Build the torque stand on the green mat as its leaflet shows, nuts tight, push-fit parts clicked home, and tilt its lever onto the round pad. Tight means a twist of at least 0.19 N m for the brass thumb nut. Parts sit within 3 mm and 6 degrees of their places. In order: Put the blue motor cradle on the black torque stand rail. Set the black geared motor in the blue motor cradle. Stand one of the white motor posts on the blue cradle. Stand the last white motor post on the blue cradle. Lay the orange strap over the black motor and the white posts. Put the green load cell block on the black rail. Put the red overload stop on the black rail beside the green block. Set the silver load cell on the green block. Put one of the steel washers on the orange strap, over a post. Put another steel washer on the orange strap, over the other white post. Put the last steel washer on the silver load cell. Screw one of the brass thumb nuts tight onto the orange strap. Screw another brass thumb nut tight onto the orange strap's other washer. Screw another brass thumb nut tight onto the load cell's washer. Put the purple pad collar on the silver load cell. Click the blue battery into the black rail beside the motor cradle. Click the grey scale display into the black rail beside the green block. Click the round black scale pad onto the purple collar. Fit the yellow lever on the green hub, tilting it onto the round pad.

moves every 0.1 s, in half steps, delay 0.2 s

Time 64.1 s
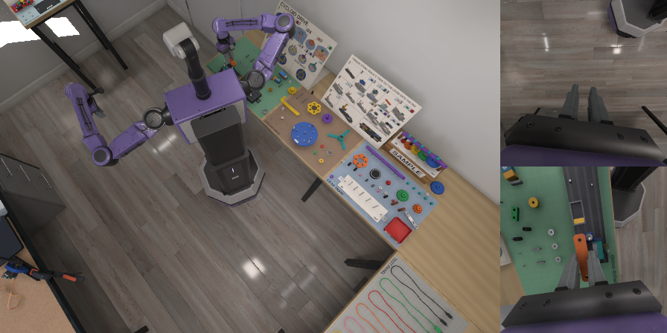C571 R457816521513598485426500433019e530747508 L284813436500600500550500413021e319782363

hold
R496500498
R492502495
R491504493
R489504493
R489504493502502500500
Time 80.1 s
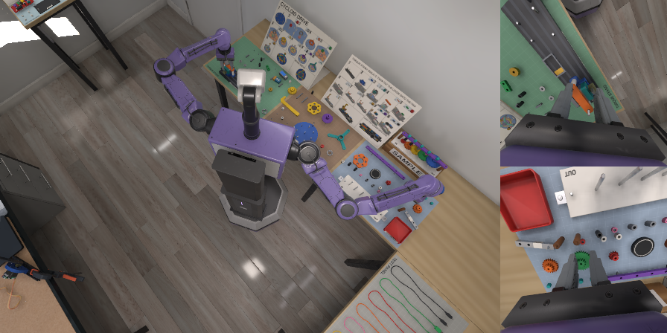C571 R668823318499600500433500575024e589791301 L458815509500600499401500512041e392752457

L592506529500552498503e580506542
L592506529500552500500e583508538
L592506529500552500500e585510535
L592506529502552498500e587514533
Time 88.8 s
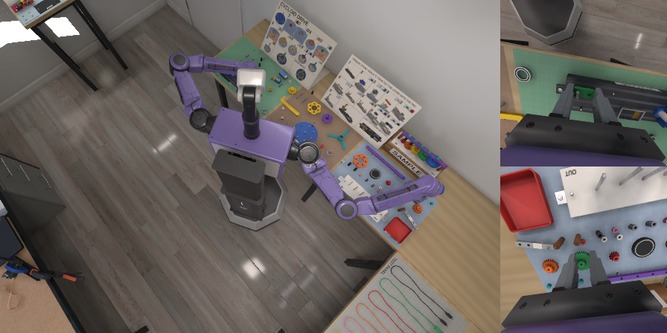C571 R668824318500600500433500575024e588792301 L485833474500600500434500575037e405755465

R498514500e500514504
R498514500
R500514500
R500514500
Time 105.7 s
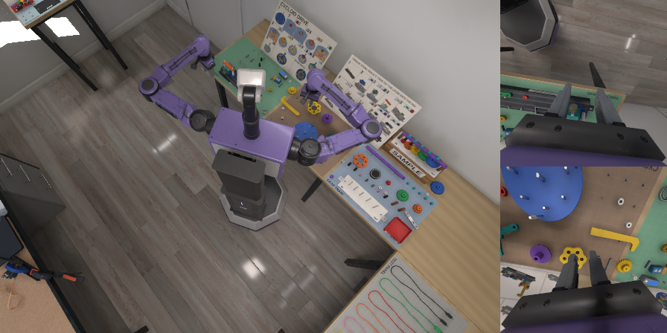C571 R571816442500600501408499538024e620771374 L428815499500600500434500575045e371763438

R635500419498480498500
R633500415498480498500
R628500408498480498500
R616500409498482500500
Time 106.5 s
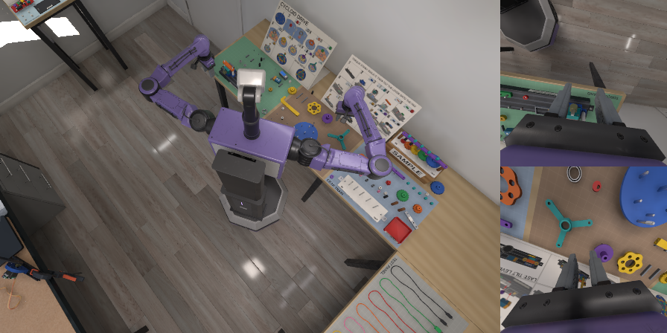C571 R606816419499600500402499521024e618766335 L428815499500600500434500575045e371762438

hold
hold
hold
hold
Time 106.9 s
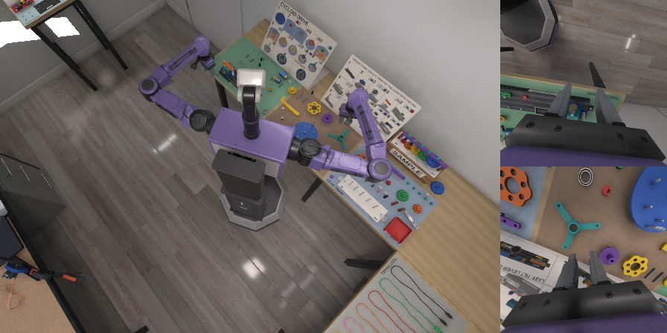C571 R608816418500600500402500520024e618766334 L428815499500600500434500575045e371762438

R532500465500494500500
R561498430500488500500
R585498398500484500500
R588498380502482500500
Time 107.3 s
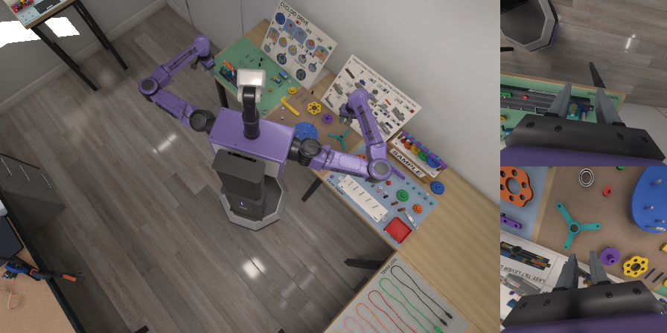C571 R611816414500600499402500518024e616765330 L428815500500600500434500575045e371762438

R587498374500482500500
R583500372500482498500e427490402
R581498371500482498500
R580500367498482500500
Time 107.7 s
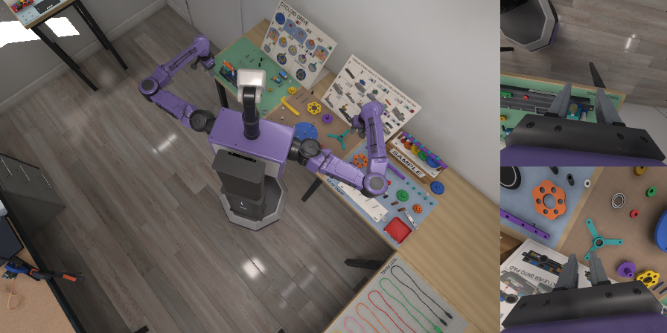C571 R624816397500600500400500509024e606764313 L428815499500600500434500575045e371762438

R578498365498482500500
R578498365498482500503
R576498365500480500500
R574498365500480500500
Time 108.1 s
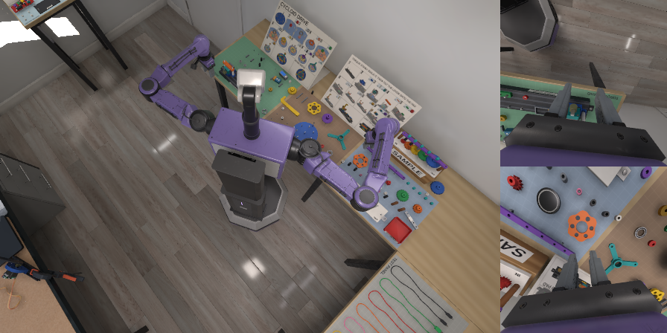C571 R636816377500600500400500499024e595764302 L428815499500600500434500575045e371763438

R572500364498480500500
R574500365498482498500e470530481
R574500365498482498500e477530486
R574500365498482498500e487532493
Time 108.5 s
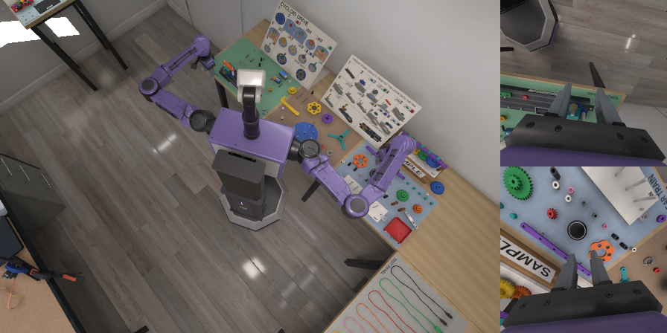C571 R650815353500600500401500487027e588768296 L428815499500600500434500575045e371763438

R574500365498482500500e496532500
R574498365500480500500e504526504
R574498365500480500500e513524511
R574498365498482498500e526522519
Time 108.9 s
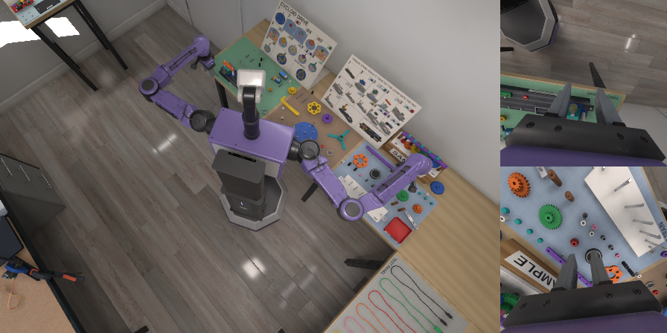C571 R661815331499600500403500477027e587773296 L428815499500600500434500575045e371763438

R574498365498482498500
R574500367498482498500
R574506367498482498500
R571520372498482498500
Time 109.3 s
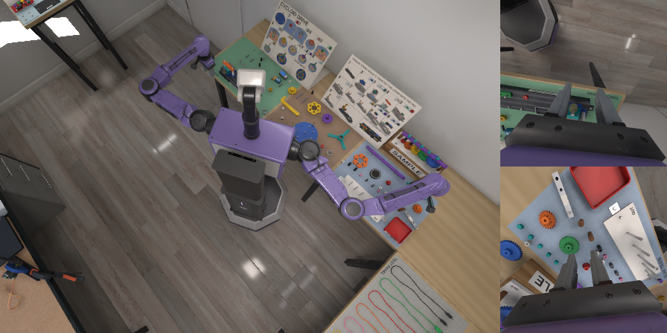C571 R672815312499600501405500468027e592776299 L428815499500600500434500575045e371762438

R561552392498484498500
R549582416498488498500
R532590445496492498500
R519580468
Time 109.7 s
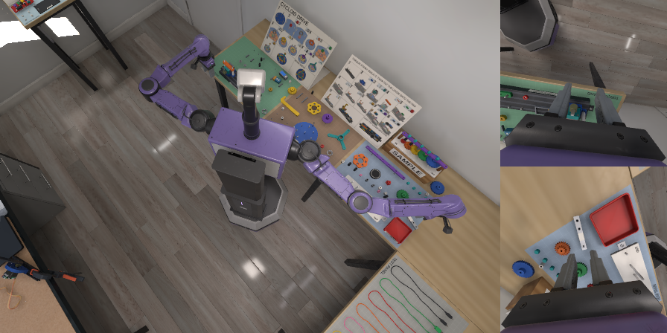C571 R682820293499600502409500460027e602776309 L428815499500600500434500575045e371762438

R512552485
hold
hold
hold
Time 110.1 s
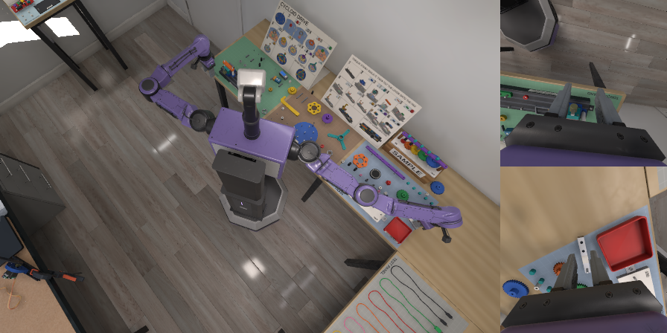C571 R685832288500600501410500457027e605777313 L428815499500600500434500575045e371762438

hold
R500500500
hold
hold
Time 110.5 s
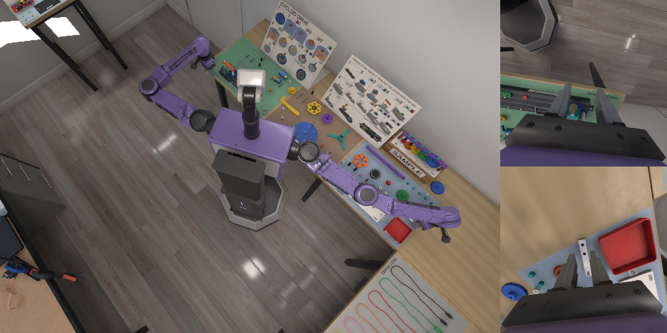C571 R686832288500600500410500457027e605777313 L428815499500600500434500575045e371762438

R498516502 L513492511
R498532502 L529486527500498500496
R498546502 L557488554e548476561
R500552502 L583496579e574466582
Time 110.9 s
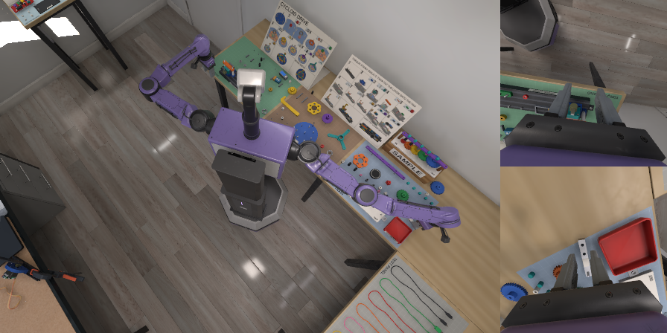C571 R685835288500600500410500457027e605778313 L431814502500600500433500574041e373761439

R502542502 L601506595e597470596
R502528502500500500480 L610512603502502500495
L612514606
L612516606502500498497
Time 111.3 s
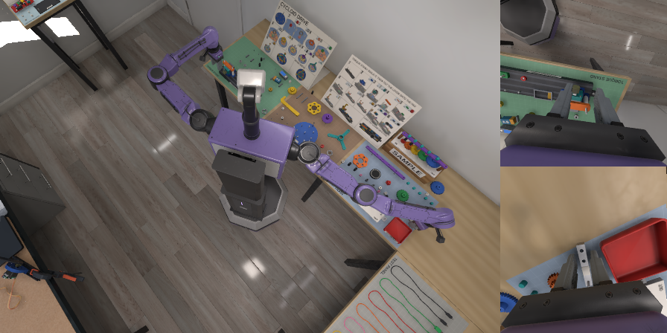C571 R685841288500600500410500457025e606780314 L443814514500600499433501574036e386756453

L610524603
R500504498 L609536599e644522563
L594566586504500500500e634542550
L574592568e613558535
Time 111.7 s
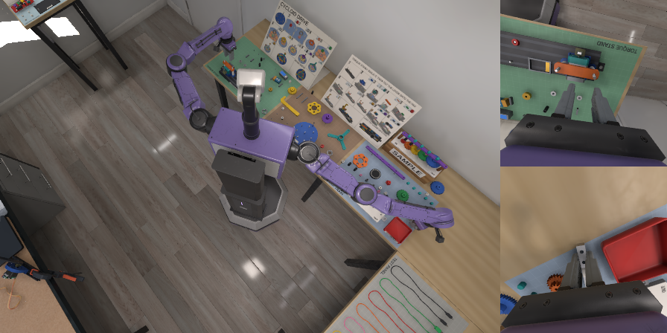C571 R685841288500600500410500457013e606780314 L460817531500600499433501574033e408755466

L548598543
R500500498 L526586523
R500482498 L511558511
R498458500e495494487
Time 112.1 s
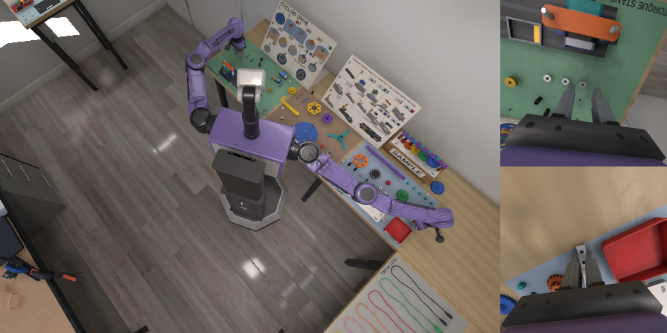C571 R685841288500600500410500457013e606780314 L470831539499600499433500574033e424764471

R495420506e490484479 L500512502
R491388513e481476472
R481372532500498500500e472480463
R473376548e466482460
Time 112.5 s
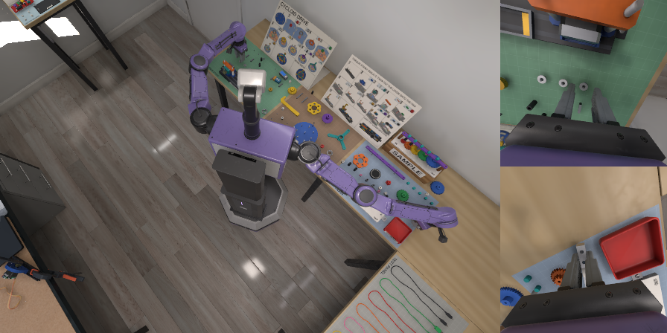C571 R685832289500600500410500457013e604778311 L471835540500600500433500574033e425765471

R476410542
R483448524
hold
hold
